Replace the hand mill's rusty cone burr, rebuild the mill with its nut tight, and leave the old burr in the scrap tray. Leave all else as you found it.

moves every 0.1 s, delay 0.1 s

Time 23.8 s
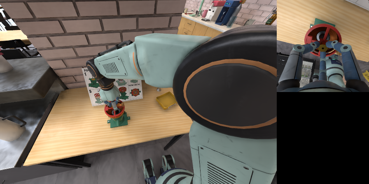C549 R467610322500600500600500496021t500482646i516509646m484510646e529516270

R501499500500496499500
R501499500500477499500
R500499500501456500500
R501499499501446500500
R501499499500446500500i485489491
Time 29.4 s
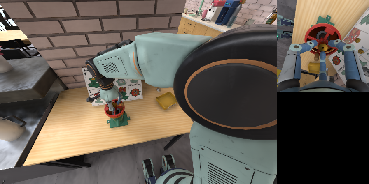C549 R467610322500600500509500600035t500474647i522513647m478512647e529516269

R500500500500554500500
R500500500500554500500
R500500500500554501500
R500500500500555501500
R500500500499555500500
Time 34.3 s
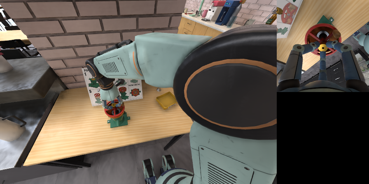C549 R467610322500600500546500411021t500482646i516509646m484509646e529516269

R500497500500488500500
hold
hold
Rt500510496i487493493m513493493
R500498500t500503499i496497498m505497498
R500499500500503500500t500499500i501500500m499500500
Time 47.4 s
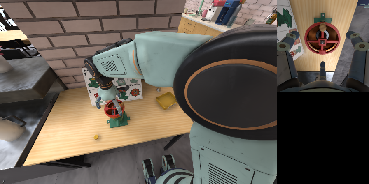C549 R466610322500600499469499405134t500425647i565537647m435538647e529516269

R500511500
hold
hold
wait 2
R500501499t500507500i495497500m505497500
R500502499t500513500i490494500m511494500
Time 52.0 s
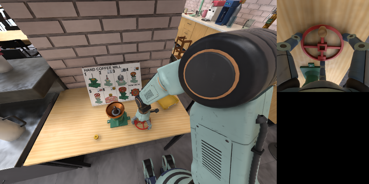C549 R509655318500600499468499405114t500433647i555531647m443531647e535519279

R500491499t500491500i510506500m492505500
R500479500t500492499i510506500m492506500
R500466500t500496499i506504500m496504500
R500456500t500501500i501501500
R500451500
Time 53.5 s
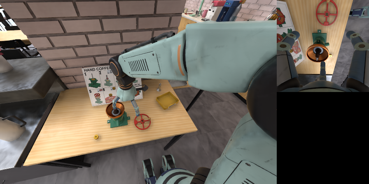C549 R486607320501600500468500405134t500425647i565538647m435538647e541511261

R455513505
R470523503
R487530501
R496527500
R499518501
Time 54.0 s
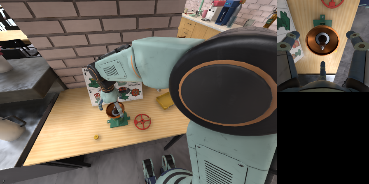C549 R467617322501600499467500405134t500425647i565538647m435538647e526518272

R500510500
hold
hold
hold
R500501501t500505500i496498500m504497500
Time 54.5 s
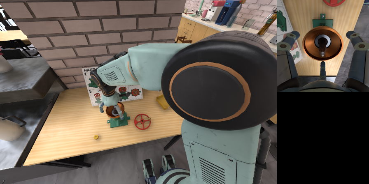C549 R467621322500600499467500405134t500425647i565538647m435538647e526519272

R500502501501501501500t500511500i490495500m510494500
Rt500511500i491495500
R501500500500500500500t500508500i491495500m509495500
Rt500505500i491494500m510495500
Rt500504500i491494500m503498500
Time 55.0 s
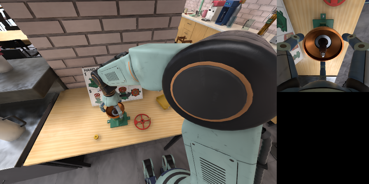C549 R467621322500600500467500406109t500438647i554532647m445531647e526518272

Rt500501500i501500500m501500500
R500500500t500501501i492496501m509495501
Rt500508501i483491500m519490500
Rt500514500i475487498m525486498
Rt500514500i476488498m524487498
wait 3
R500495500
R500490500
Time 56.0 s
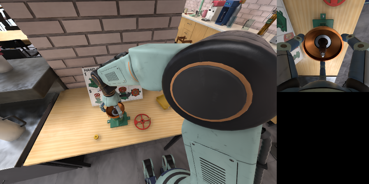C549 R467621322500600500467500406105t500439647i552529647m447529647e526519272

R500483500
R500476500
R500464500
R499455500
R492454499
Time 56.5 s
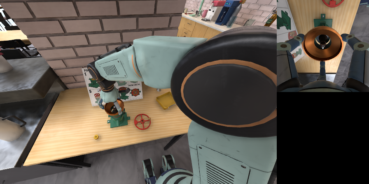C549 R467610322500600500467500406105t500439647i552529647m447529647e529516269

R481460499
R466477500
R454491500
R449499499
R450501499
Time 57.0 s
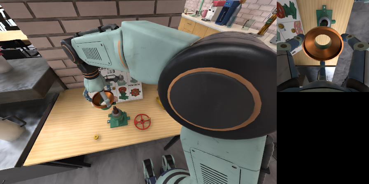C549 R450594322500600500467500406105t500439647i552529647m447529647e518522272

R451506500
R453513500
R458523500
R466532500
R476540500
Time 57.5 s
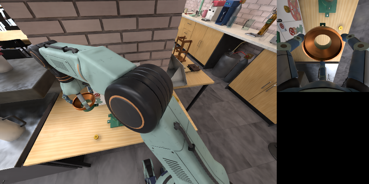C549 R425602322501600500467500406105t500439647i552529647m447529647e498538277

R485546500
R493549500
R498549501
R500546501
R501542501
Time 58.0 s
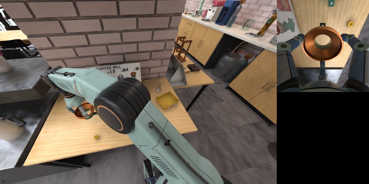C549 R419626322500600500467500406105t500439647i552529647m447529647e493545280

R501533500
R501522500
R501515500
R500511500
R500505500
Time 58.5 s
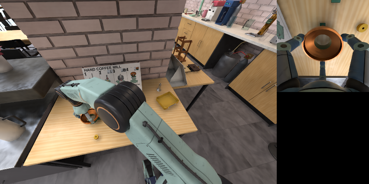C549 R419643322500600500467500406105t500439647i552529647m447529647e490550282

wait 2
R500501500t500507500i488495500m512494500
Rt500501500i500500501m500500501
Rt500498500i502501500m498501500
R500499500t500496500i503502500m497502500
R500493499t500490500i508505500m492505500
R500487499t500490500i508506500m492506500
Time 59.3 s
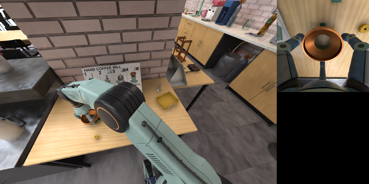C549 R419644322500600500467500406111t500436647i555530647m445531647e490550282

R500485500t500494500m495504500
R500487500t500499499i502502499
R500492500
hold
hold
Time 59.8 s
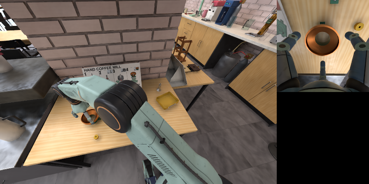C549 R419637322500600500467500406128t500428647i562536647m438536647e491548281

hold
R500488500t500514500i489494500m509495499
R501475500
R504462500500501500500i489494500m510495500
R508454500500502500500t500504500i489494500m511494500
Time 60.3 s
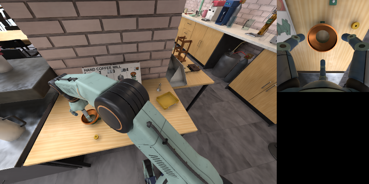C549 R420630322500600500467500406107t500440646i553531646m446531646e492546280

R518452500500505500500t500502500i489494500m511494500
R529456500500509500500t500504500i489494500m510494500
R540468500499513500500t500507500i496497500m509495500
R547479500499515499500t500509500i496497500m504497500
R552490501499516499500t500509500i497498500m504498500
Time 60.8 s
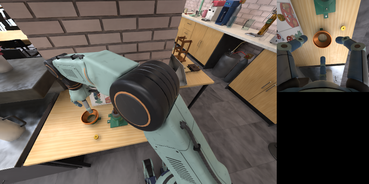C549 R434608322499600500452500412081t500447646i540524646m460523647e505532276

R553497501500517499500t500501500i498499500m502499500
R553501500500517499500t500504500i492495499m509495499
R551506500500516499500t500504500i499499500m501499500
R540522501499513500500t500507499i493496499m506496499
R524538501499508500500t500502500i503502500m497502500
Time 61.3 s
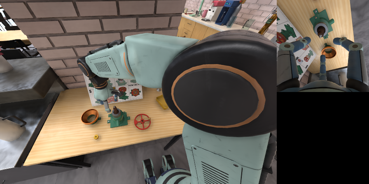C549 R462609322499600501428500431067t500456646i535520646m465520646e525518271

R511544501500504499500
R502540500i504502501
R500531499
R500520500
R500510500
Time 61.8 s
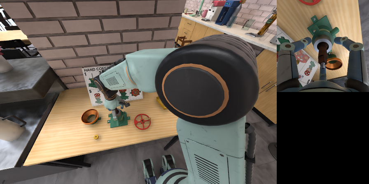C549 R467629322500600500424500435070t500457646i538521647m463521646e524520274

hold
R500500500
hold
Rt500506500i495497500m505497501
R500501501t500512500i489494500m510494501
R499501501t500512500i489494500m510494500
R499501500t500512500i489494500m511494500
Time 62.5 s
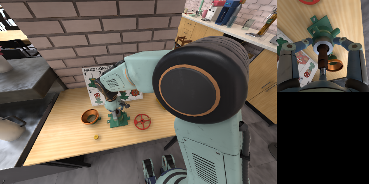C549 R467631322500600500424500435055t500465647i531518647m469518647e523521275

Rt500501499i496498498m503498498
Rt500506497i490494495m509495496
R500501500t500511495i483491493m515491493
Rt500512496m516492494
hold
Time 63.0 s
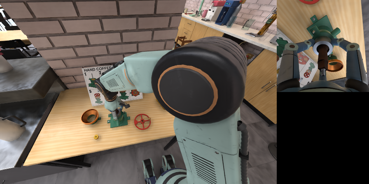C549 R467631322500600500424500435050t500467646i529517646m472516646e523521275

Ri484491494
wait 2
R500499500
R500494500
R500488500
R500481500
R500474500
R500462500
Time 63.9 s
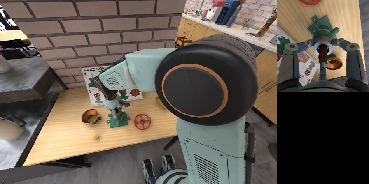C549 R467627322500600500424500435050t500467646i529517646m472516646e524520274

R498455498
R489457493
R477466487
R465481481
R457494476
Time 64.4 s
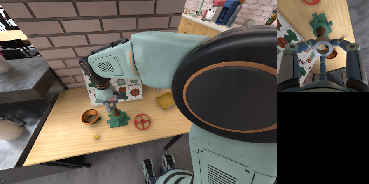C549 R459605318500600501424500435050t500467646i529517646m472516646e525517268

R454500474
R453501474
R454502475
R454504474
R455509474499499501500
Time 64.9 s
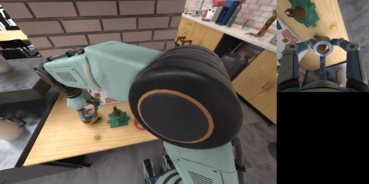C549 R437605306501600501424501435050t500467646i529517646m472516646e513522268

R456514476
R458521477
R462528479
R467535481
R472541485
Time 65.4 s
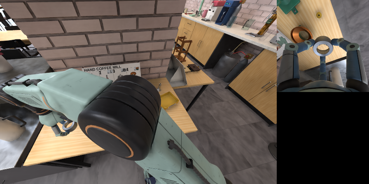C549 R414614293501600500425500434050t500467646i529517646m472516646e495534266

R479545489
R485549492
R490548495
R494546498i485490494
R498537500
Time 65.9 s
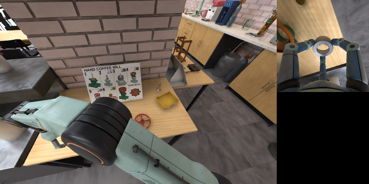C549 R402642287500600500425500434050t500467646i529517646m472516646e481550266

R500526500
R501517500
R500512500
R500507500
hold
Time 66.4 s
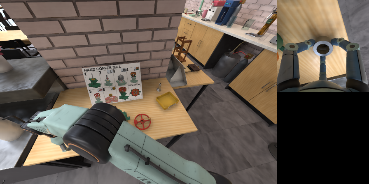C549 R402654286500600500425500434050t500467646i530516646m472516646e479554267

hold
Rt500509497i488493496m511494496
Rt500503499i496498499m504498499
R500500500t500499500i501500500m499500500
R500498500t500497500i503501500m497501500
R500489500t500495500i504502500m496502500
R500477500t500493500i505504500m494504500
R500464500t500495500i503503500
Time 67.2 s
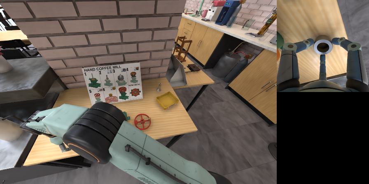C549 R402649286500600500425500434061t500461646i534518646m467519646e480552266

R501454500m497502500
R501448500
R503448501
R508450504
R515452509
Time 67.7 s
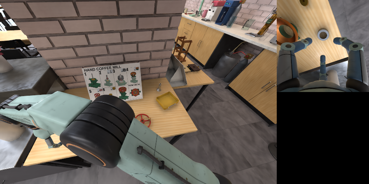C549 R403624287499600500425500434066t500459646i536520646m465520646e485544265

R526460514
R535468519
R541480523
R543490525
R545496525
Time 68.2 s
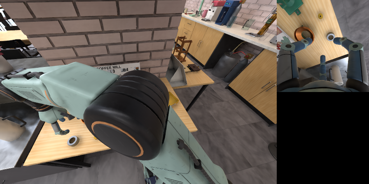C549 R420607297499600500425499434066t500459646i536520646m465520646e499530266

R545499525
R546500526
R547500526
R546500525
R545500525
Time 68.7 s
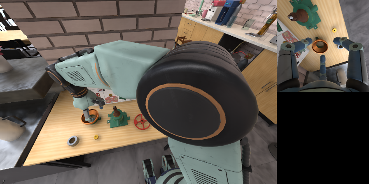C549 R446607310499600499425499434066t500459646i536520646m465520646e517521269

R544503525
R542509524
R530520517
R516528509
R505527504
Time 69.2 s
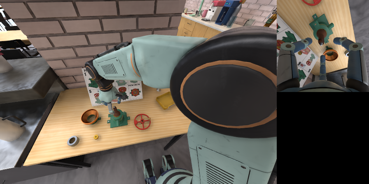C549 R465613322499600499425499434066t500459646i536520646m465520646e528517270

R501520501501500499500
R500510500
hold
hold
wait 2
R500500499t500505500i495498500m505497500
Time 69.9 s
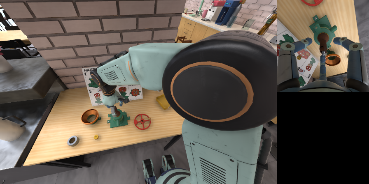C549 R466620322500600500425500434066t500459646i536520646m465520646e526518272

R501501499t500511500i490495500m510494500
Rt500511500i490494500m510494500
Rt500511500i490494500m510494500
Rt500511500i490494500m510494500
Rt500511500i490494500m510494500
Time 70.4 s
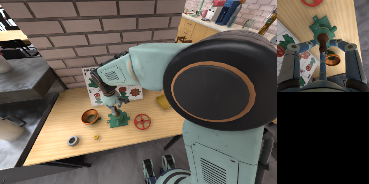C549 R467620322500600500425500434039t500473646i524514646m476514646e526518272

Rt500511500i490494500m510494500
Rt500501500i496498499m503498499
Rt500506498i491495496m509495496
Rt500510495i486492492m513493492
Rt500506498i491495496m508495496
Rt500506498i491495496m509495496
Rt500507497i490494495m510494495
hold
Ri489494494m511494494
hold
Rt500508496
R500499500i488494493
R500495500m512493493
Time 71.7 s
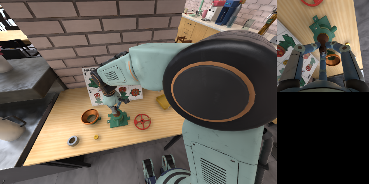C549 R467620322500600500425500434015t500484645i514508646m487508645e526518272

R500489500i487493493
R500482500t500508496m513493493
R500475500t500509496
R500464500
R501454500t500510495i485492492m515492492
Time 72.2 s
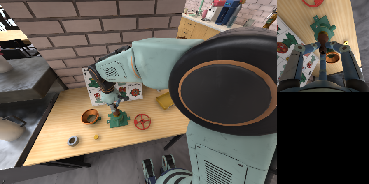C549 R467611322500600500425500434015t500485645i513508646m487508645e529516269

R504451501
R510454503
R525470510
R540487517
R547496521
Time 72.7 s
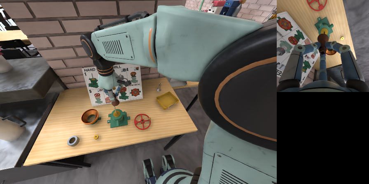C549 R472591324500600500425500434015t500485645i513508646m487508645e535513265

R548498521
R548500520
R548500520
R547500520
R548499520
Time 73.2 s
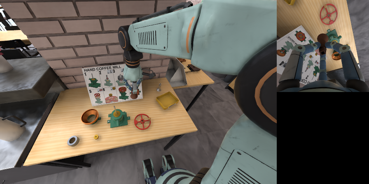C549 R498590335499600500425499434015t500485645i513508646m487508646e543511263

R548500520
R547500520
R548500521
R547500520
R547502520
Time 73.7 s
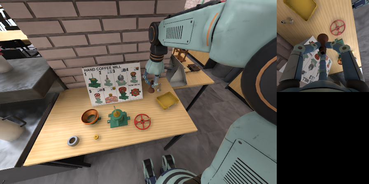C549 R524590346499600499425499434015t500485645i513508646m487508646e547511264

R548506520
R545512520
R544519519
R539527517
R534535515
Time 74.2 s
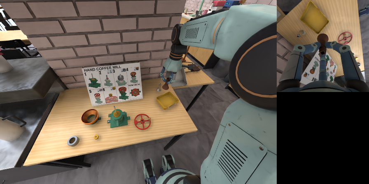C549 R549595357499600499425499434015t500485645i513508646m487508646e551514272

R524542511
R517547508
R510547505
R505545503501500499500
R502538501
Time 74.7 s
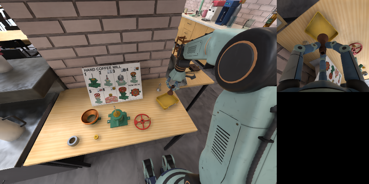C549 R562618362499600499425499434015t500485645i513508646m487508646e554520283

R500526500
R499512499
R499504499
hold
hold
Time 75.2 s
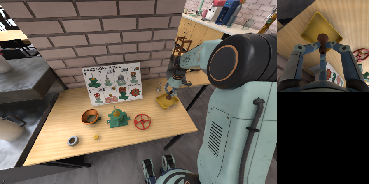C549 R563630363500600500425500434015t500485645i513508646m487508646e555523288

R500509500
R500519500500501500500
R500524501
R500524500
R500518500
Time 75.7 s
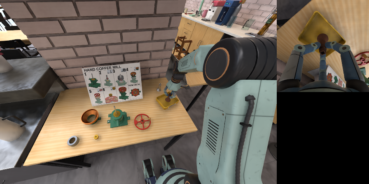C549 R562640363500600500424500435015t500485645i513508646m487508646e555526292

R500513500
R500506500
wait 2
Rt500507497i489495494m511494494
Rt500503499i496498498m504498498
R500500500t500499500i501500500m499500500
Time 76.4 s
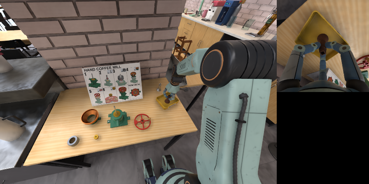C549 R562643363500600500424500435016t500484646i514508646m486508646e555527294

R500498500t500497500i503501500m497502500
R500490500t500495500i504502500m496502500
R500478500t500490500i509505500m491505500
R499465503t500492501i507505501m493504501
R497461509
R492471524
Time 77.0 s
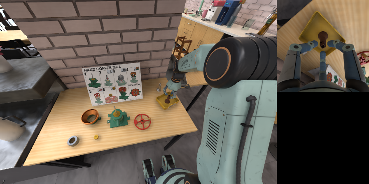C549 R562634363500600500424500435034t500474646i522512646m479512646e555524290

R487484539i501500500
R485496547
R484501549
R485505546
R486509541
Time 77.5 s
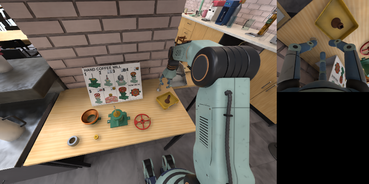C549 R556626383500600499424500435037t500473647i523513647m477513647e553535301

R491515528
R495517515
R498511506
hold
hold
